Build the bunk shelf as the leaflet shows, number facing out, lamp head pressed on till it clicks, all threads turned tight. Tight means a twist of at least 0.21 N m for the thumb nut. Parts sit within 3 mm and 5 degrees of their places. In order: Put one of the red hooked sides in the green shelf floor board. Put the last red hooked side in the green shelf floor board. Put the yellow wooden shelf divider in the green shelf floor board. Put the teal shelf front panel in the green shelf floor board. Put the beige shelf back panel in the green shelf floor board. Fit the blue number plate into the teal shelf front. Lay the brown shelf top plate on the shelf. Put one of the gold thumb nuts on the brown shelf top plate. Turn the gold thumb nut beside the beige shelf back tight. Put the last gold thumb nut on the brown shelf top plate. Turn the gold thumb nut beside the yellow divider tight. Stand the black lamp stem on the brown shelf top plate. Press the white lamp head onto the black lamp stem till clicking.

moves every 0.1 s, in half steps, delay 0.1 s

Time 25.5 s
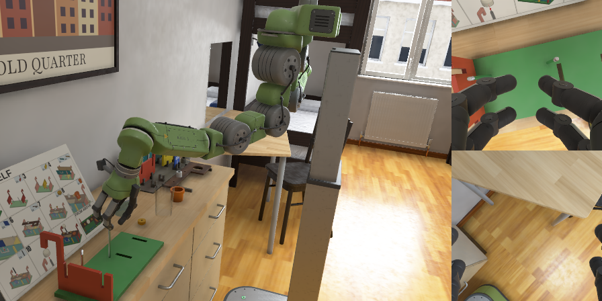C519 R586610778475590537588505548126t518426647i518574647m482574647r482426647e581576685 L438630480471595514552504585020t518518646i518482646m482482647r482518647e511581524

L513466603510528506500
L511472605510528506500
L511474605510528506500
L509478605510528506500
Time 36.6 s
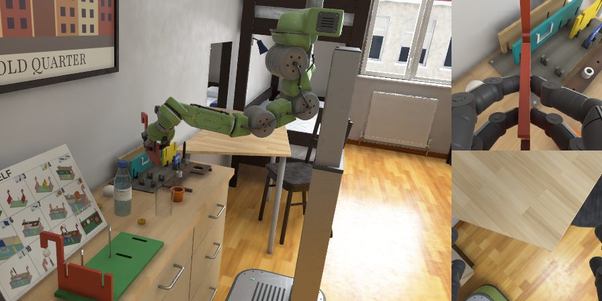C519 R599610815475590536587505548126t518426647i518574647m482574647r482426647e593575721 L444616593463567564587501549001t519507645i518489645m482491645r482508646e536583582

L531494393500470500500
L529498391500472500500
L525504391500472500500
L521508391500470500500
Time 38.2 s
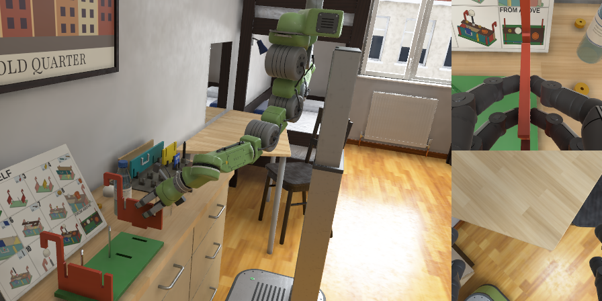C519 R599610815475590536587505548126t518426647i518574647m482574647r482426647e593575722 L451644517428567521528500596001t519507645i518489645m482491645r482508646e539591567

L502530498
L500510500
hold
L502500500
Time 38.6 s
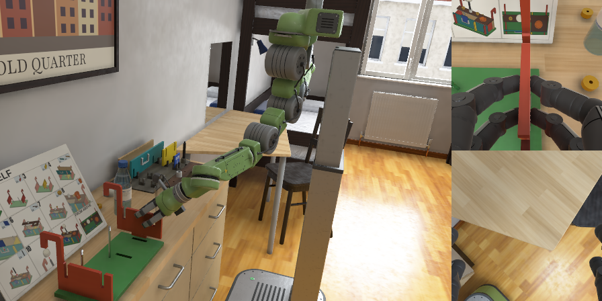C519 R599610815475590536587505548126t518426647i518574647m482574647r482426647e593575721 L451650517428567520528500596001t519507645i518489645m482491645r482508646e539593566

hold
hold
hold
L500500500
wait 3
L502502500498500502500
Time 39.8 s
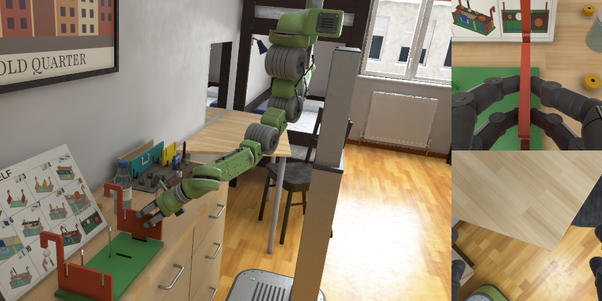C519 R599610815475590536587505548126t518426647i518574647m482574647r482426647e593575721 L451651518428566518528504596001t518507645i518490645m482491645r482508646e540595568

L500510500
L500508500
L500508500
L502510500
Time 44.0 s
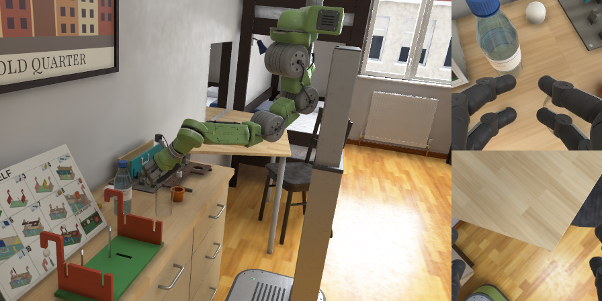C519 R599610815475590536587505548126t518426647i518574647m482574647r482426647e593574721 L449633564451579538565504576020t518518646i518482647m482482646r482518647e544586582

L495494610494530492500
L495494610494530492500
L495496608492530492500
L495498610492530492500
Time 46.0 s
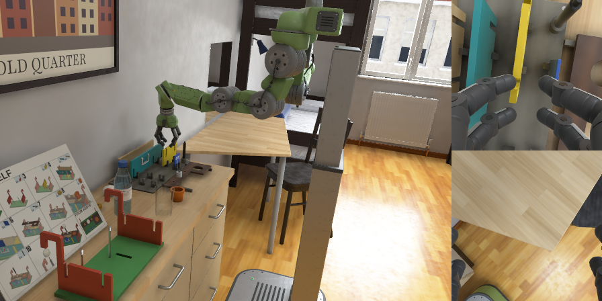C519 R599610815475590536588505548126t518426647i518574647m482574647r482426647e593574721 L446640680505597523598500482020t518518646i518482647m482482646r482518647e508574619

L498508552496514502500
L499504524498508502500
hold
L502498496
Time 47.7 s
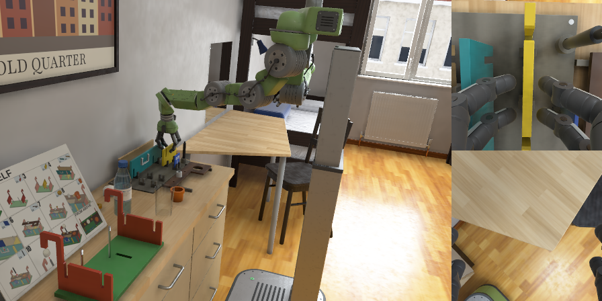C519 R599610815475590536587505548126t518426647i518574647m482574647r482426647e593574721 L445651689506598520596500473020t518518646i518482647m482482646r482518647e501570630

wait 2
Lt500496500i500505500m500504500r500494500
hold
Lt500496501i500505500r500494500
Lt500496501i500506500m500504501r500494500
Lt500495500i500505500m500504500r500494500
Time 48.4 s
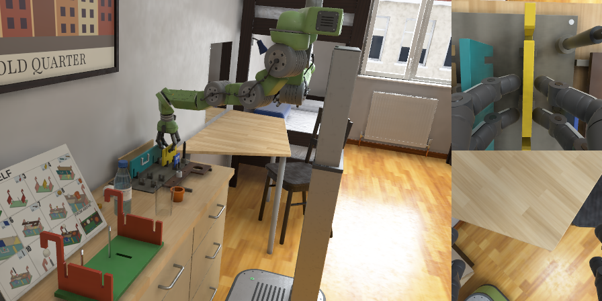C519 R599610815475590536587505548126t518426647i518574647m482574647r482426647e593574721 L445651690506598520596500473011t518514647i518487647m482486646r482513647e501570630

Lt500494500i500506500m500505500r500494500
Lt500498499i500501499m500506499r500499499
Lt500491496i500514494m500513495r500486494
Lt500476485i500536477m500534479r500465477
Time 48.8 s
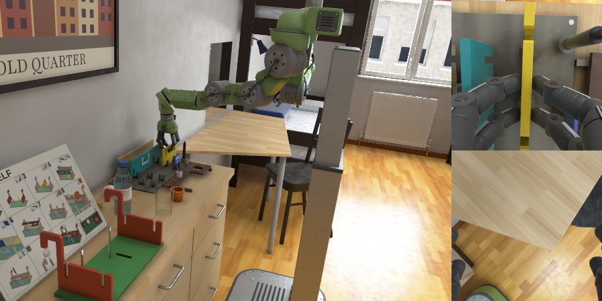C519 R599610815475590536587505548126t518426647i518574647m482574647r482426647e593574721 L445651689506598520596500473005t518510647i518489647m482489647r482510647e501570630

Lt500463473i500549457m500547459r500450456
Lt500461470i500551452m500550453r500449450
Lm500550454r500449452
Lm500549455r500450453
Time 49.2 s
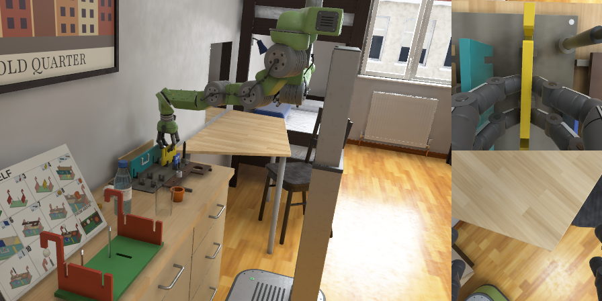C519 R599610815475590536587505548126t518426647i518574647m482574647r482426647e593574721 L445651690506598520596500473001t518508645i518491646m482490646r482508646e501570630

Lt500463472
hold
L502484496
L502460496
L505436486500496500500
L507422468500490500500
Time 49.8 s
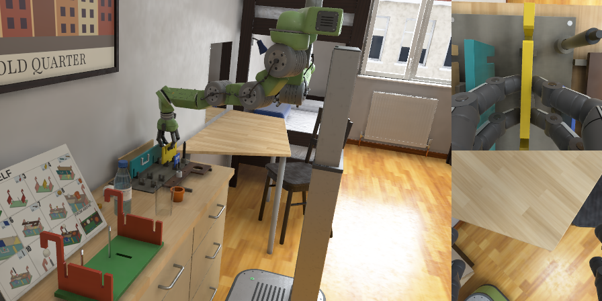C519 R599610815475590536587505548126t518426647i518574647m482574647r482426647e593574721 L445646689506598521596500473001t518508645i518491646m482490646r482508646e502569629

L513428441500486500500
L518444413500480500500e545516440
Re500500502 L523460395500476500500e551524432
L523468389500476498500
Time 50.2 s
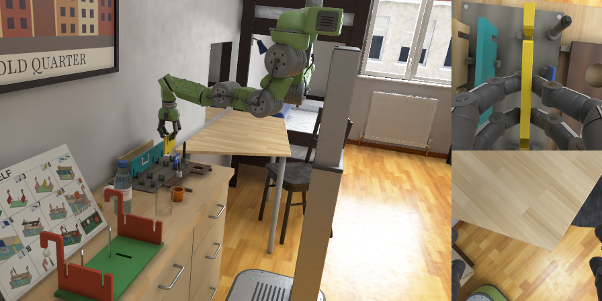C519 R599610815475590536587505548126t518426647i518574647m482574647r482426647e593574721 L447633678503598521599501483001t518508645i518491646m482490646r482508646e509570620

L521470389500476498500
L519470391498474498500
L519470391498474498500e544508448
Re500500502 L517472389500476498500e542522452
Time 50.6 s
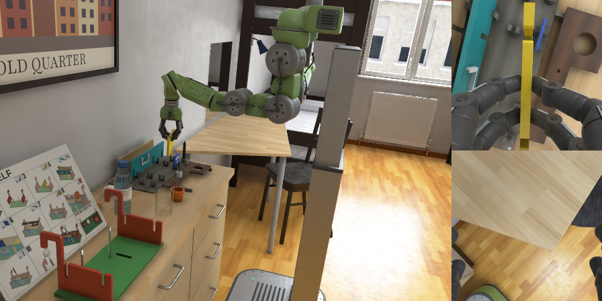C519 R599610815475590536587505548126t518426647i518574647m482574647r482426647e593574721 L451626655499598522600501501001t518508645i518491646m482490646r482508646e520573606

L515474387500476498500
L513474386498476500500
L511476386498474500500
L509480386498474498500
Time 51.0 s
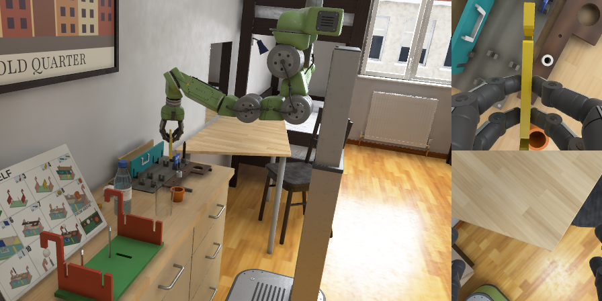C519 R599610815475590536587505548126t518426647i518574647m482574647r482426647e593574721 L455620629494597521598501521001t518508645i518491646m482490646r482508646e532575594

L507480386500476498500
L505480386500476500500
L505482384498474500500
L503484384498474498500
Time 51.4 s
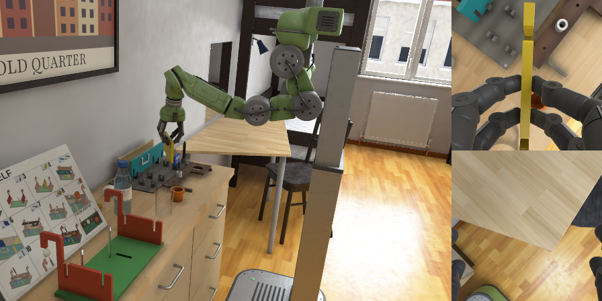C519 R599610815475590536587505548126t518426647i518574647m482574647r482426647e593574721 L456616609491597521593501537001t518508645i518491646m482490646r482508646e535576590

L501484384498476500500
L499484386498476500500
L499484384500474500500
L497486384500474500500
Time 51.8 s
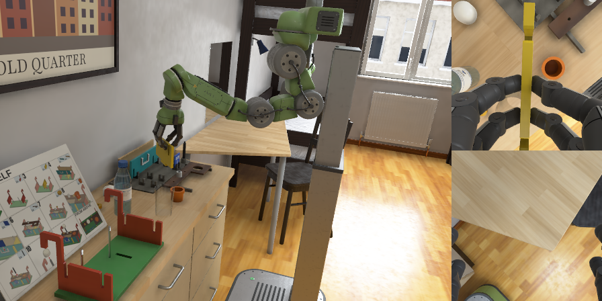C519 R599610815475590536587505548126t518426647i518574647m482574647r482426647e593574721 L456612585487597518585501553001t518508645i518491646m482490646r482508646e536576585

L495488386498476500500
L493488388498476500500
L493490388498474500500
L491490385498474500500
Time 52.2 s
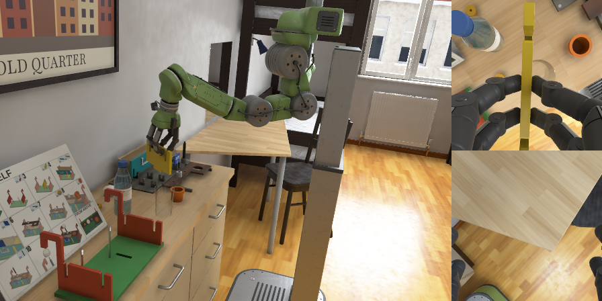C519 R599610815475590536587505548126t518426647i518574647m482574647r482426647e593574721 L454609558484597516572501569001t518508645i518491646m482490646r482508646e530572577

L489492385498476500500
L485494385498476502500
L483498387498474502500
L481498389498474502500
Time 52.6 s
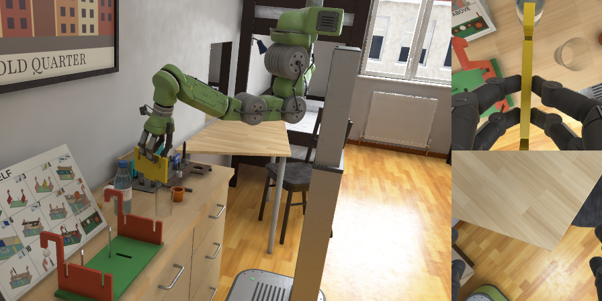C519 R599610815475590536587505548126t518426647i518574647m482574647r482426647e593574721 L452608537482598513560501580001t518508645i518491646m482490646r482508646e525570569

L481504389498476502500
L479516391498476502500
L481536397498474502500
L482556407498474502500
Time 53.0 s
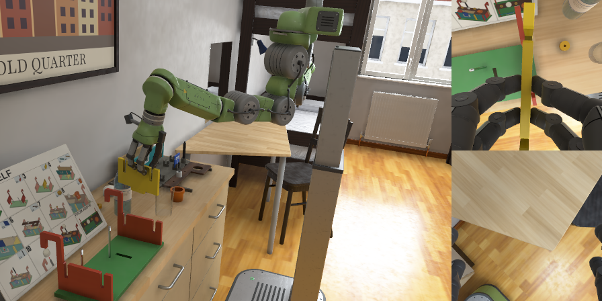C519 R599610815475590536587505548126t518426647i518574647m482574647r482426647e593574721 L447610510480597509543500590001t518508645i518491646m482490646r482508646e515567553

L485576425498478502500i500551452m500550454r500450454
L491592446496482502500
L494604466496486502500
L497608482
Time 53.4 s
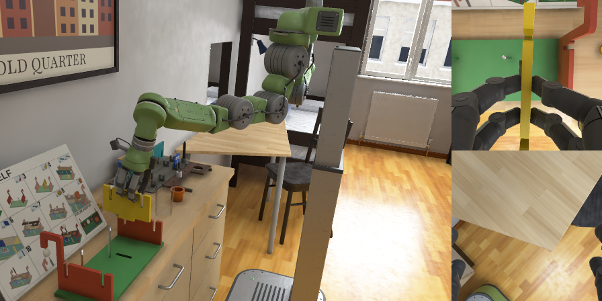C519 R599610815475590536587505548126t518426647i518574647m482574647r482426647e593574721 L445625497479597506530500595001t518508645i518491646m482490646r482508646e513570547

L498594494
L500572500
L502544502
L502518502
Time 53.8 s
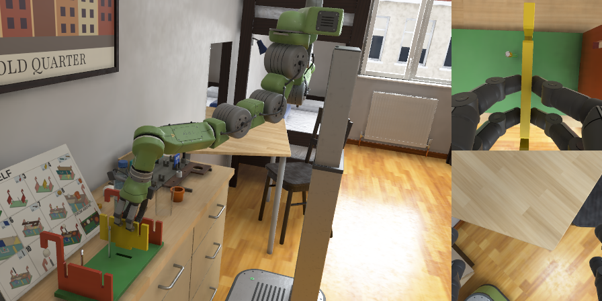C519 R599610815475590536587505548126t518426647i518574647m482574647r482426647e593574721 L444644494478597505527501596001t518508645i518491646m482490646r482508646e512576545

Le500538502
hold
Le500536500
Le500538500
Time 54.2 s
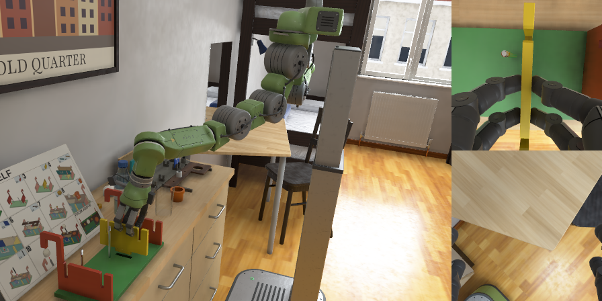C519 R599610815475590536587505548126t518426647i518574647m482574647r482426647e593574721 L444647494478597504527502596001t518508645i518491646m482490646r482508646e512577546

L500500500
L500500502
hold
hold
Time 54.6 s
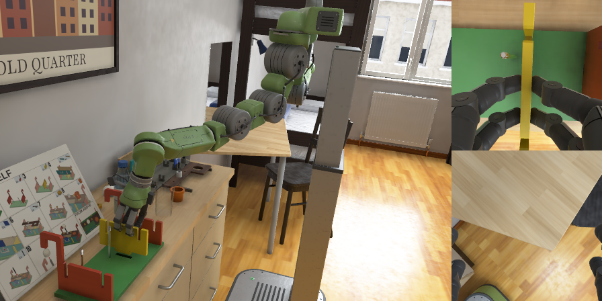C519 R599610815475590536587505548126t518426647i518574647m482574647r482426647e593574721 L444647494478597504527502596001t518508645i518491646m482490646r482508646e512577546

hold
L502502502
L502506502
L504508502500500498500
L502506500
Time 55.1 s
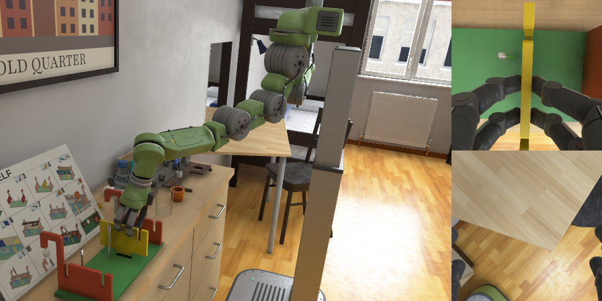C519 R599610815475590536587505548126t518426647i518574647m482574647r482426647e593574721 L444648495478598504527502596001t518508645i518491646m482490646r482508646e512577546

L502506500
L502508500t501464473i500551451m500550453
L502508500
L502508500
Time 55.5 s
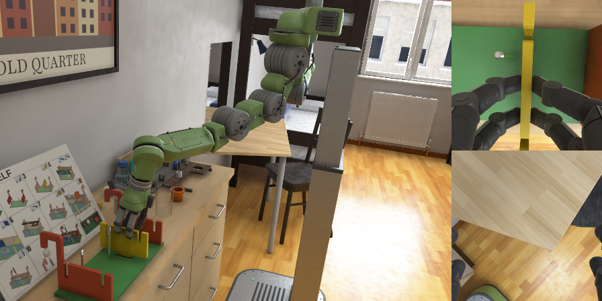C519 R599610815475590536587505548126t518426647i518574647m482574647r482426647e593574721 L444650495479598504527502596001t519508645i518491646m482491646r482508646e511578546

L502508500
L502508500
L502508500
L502508500
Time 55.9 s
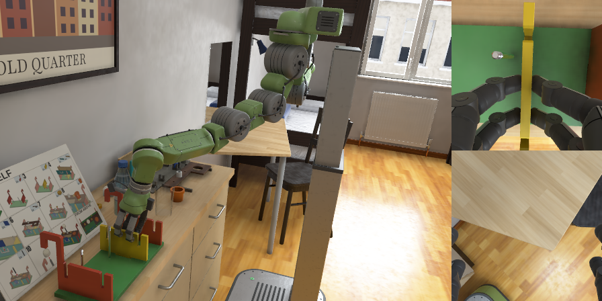C519 R599610815475590536587505548126t518426647i518574647m482574647r482426647e593574721 L444652495479598504527502596001t519508645i518491646m482491646r482508646e511578546

L502506500
hold
hold
hold
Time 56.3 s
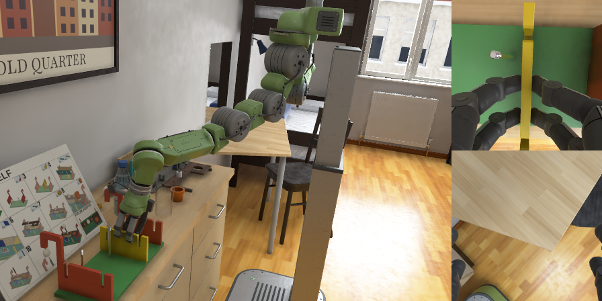C519 R599610815475590536587505548126t518426647i518574647m482574647r482426647e593574721 L444653495479598504527502596001t519508645i518491646m482491646r482508646e511578546

Lt500471482i500543467m500542468r500458469
Lt500489495i500518492m500517492r500483492
Lt500501500i500500501m500500501r500500501
Lt500501500i500499500m500499500r500501500
Lt500501499i500499499m500499499r500501499
Lt500501499i500499499m500499499r500501499
Lt500505500i500495500m500495500r500506500
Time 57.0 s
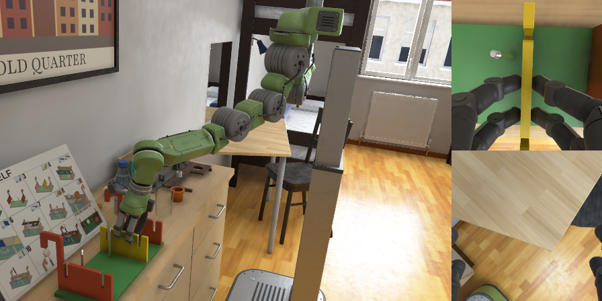C519 R599610815475590536587505548126t518426647i518574647m482574647r482426647e593574721 L444653495479598504527502596007t519511646i518488647m482488646r482511647e511578546

L502500500t500508501i500493500m500493500r500508500
Lt500506501m500495500r500506500
Li500497500
L502494500
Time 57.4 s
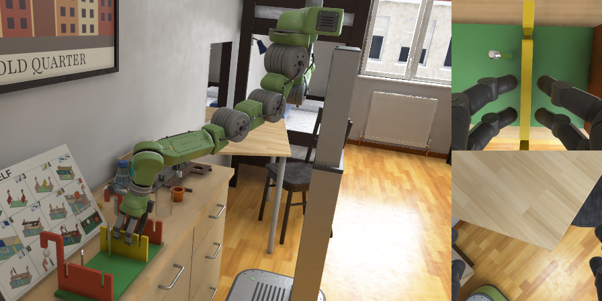C519 R599610815475590536587505548126t518426647i518574647m482574647r482426647e593574721 L444653495479598504527502596020t519518646i518482646m482482646r482518646e511578546

L502474500
L502450502
L507432518500506500500
L512426541500514500500
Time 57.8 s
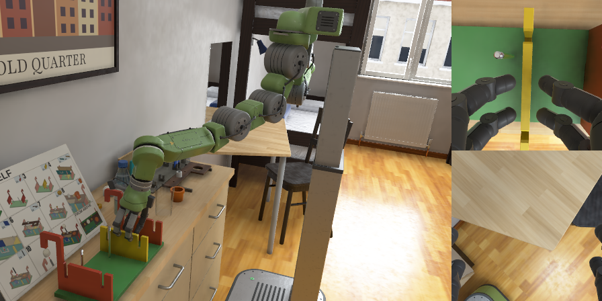C519 R599610815475590536587505548126t518426647i518574647m482574647r482426647e593574721 L444646495478598504527502596021t519518646i518481646m482482646r482518646e513577548

L521440569500522500500
L526460593502526498500
L527476605502528498500
L527480607502530498500
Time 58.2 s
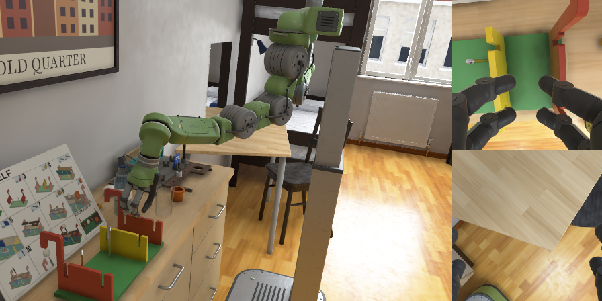C519 R599610815475590537588505548126t518426647i518574647m482574647r482426647e593574721 L447636508479598506540503592021t519518646i518481646m482482646r482518646e518578556

L523484607502530498500
L517486607502530498500e532512552
L513490609502530498500e528512547
L509494611502530498500e526510545
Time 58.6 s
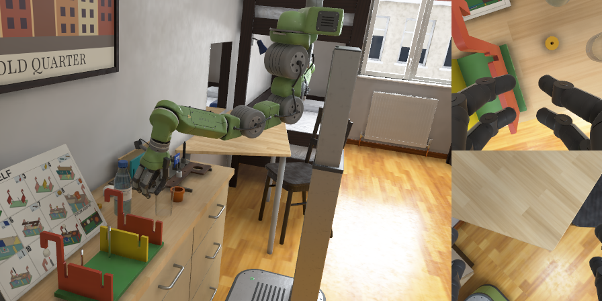C519 R599610815475590536588505548126t518426647i518574647m482574647r482426647e593574721 L452631534482598510560503580021t519518646i518481646m482482646r482518646e528582571

L503496610504530498500
L501500610504532498500
L497502610502532498500
L495504610502530500500
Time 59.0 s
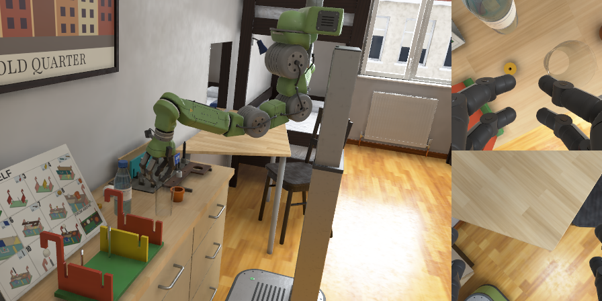C519 R599610815475590536588505548126t518426647i518574647m482574647r482426647e593574721 L453631558485598515577502564021t519518646i518481646m482482646r482518646e532583580

L491508610502528500500
L487510610502530498500
L483514607502530498500
L477516605502530500500
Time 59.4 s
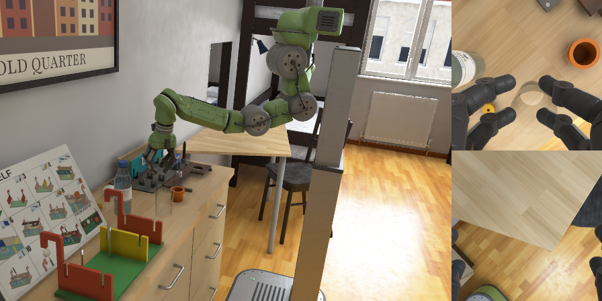C519 R599610815475590536587505548126t518426647i518574647m482574647r482426647e593574721 L451632582490598517589501546021t519518646i518481646m482482646r482518646e531583585

L473518603502530500500
L469522601502528500500
Re500498500 L468522597502528500500e457510526
L470522591502526500500
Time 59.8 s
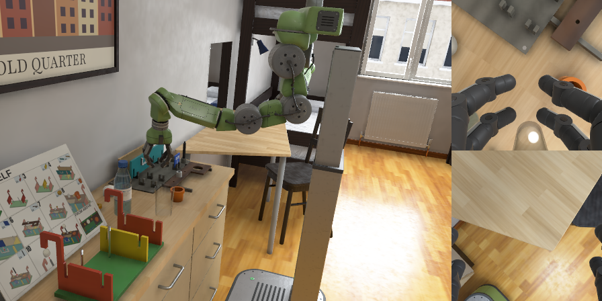C519 R599610815475590536587505548126t518426647i518574647m482574647r482426647e593574721 L445637604494598519596500527021t519518646i518481646m482482646r482518646e523584590

L477518573502522500500
L482510551502516502500
L493504524
hold
